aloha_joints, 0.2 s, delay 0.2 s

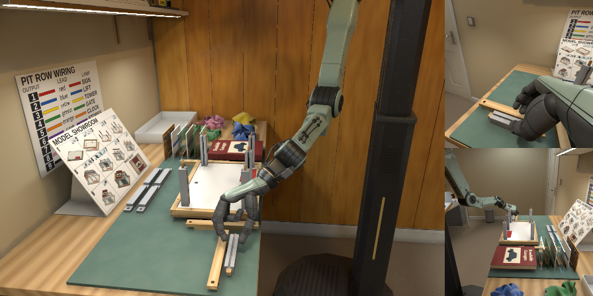R joints -80 17 66 -40 -45 94, 274 645 68, -3 51 -86, 97 23 11, 25, tips 20 34 149, 31 78 150, 8 78 150, -13 48 80. Torso joints 843. Base. Camera 26 1300 581, 36 -86 -36, -93 -37 -3
[-1.394, 0.303, 1.149, -0.700, -0.789, 1.644, 0.22, 0.020, 0.034, 0.149, 0.031, 0.078, 0.150, 0.008, 0.078, 0.150, -0.013, 0.048, 0.080, 0.843, 0.000, 0.000, 0.000]

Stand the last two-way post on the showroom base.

[-1.392, 0.312, 1.092, -0.730, -0.752, 1.686, 0.22, 0.020, 0.034, 0.149, 0.031, 0.078, 0.150, 0.008, 0.078, 0.150, -0.013, 0.048, 0.080, 0.843, 0.000, 0.000, 0.000]
